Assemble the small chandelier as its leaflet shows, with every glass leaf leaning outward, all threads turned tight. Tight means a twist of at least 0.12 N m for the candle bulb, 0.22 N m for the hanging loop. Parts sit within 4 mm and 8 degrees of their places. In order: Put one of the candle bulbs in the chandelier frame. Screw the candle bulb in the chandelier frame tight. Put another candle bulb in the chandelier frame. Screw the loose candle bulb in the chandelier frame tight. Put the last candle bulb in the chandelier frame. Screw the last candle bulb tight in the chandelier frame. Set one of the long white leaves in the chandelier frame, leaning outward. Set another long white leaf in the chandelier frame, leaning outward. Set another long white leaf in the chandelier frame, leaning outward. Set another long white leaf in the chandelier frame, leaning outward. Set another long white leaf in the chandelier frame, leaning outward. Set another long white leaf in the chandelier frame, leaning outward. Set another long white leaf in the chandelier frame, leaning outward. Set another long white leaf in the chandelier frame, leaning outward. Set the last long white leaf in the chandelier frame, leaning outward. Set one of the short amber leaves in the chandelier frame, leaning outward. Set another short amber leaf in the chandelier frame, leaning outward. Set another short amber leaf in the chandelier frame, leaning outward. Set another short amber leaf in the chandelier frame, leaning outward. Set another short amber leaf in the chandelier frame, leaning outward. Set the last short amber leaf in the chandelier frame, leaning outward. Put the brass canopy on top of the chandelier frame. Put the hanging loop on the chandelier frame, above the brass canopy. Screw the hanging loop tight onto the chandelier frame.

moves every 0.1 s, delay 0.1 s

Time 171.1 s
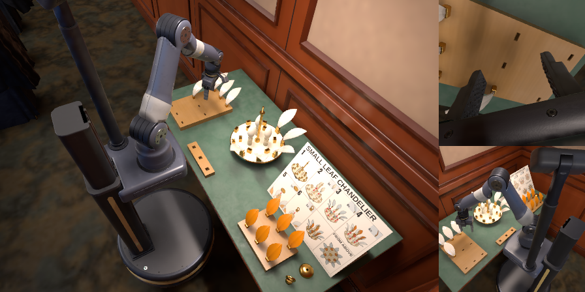C551 R489738535488599502474499403067e465626480

R477503554501463501500
R477503553501464501500
R479505550501465501500
R485514533501476500500
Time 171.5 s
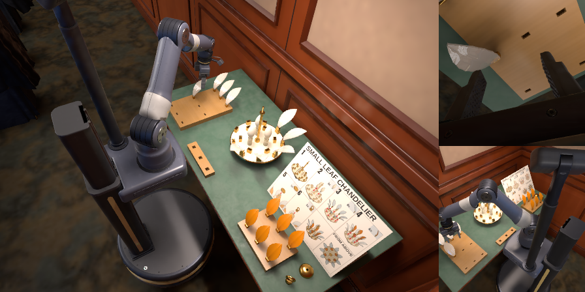C551 R479739559487599495530499405067e462639496

R491521516501488500500
R497515505501496500500
hold
R500499498
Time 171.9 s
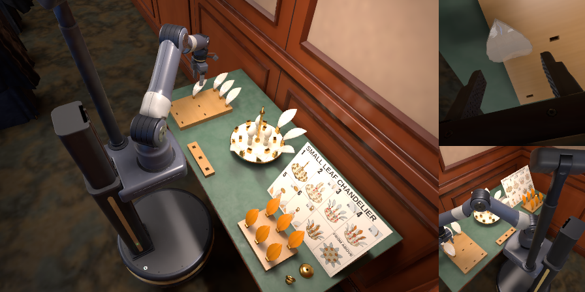C551 R476746567488599494547500412067e461644501

hold
R500501499
R499512499500500501500
R498524498
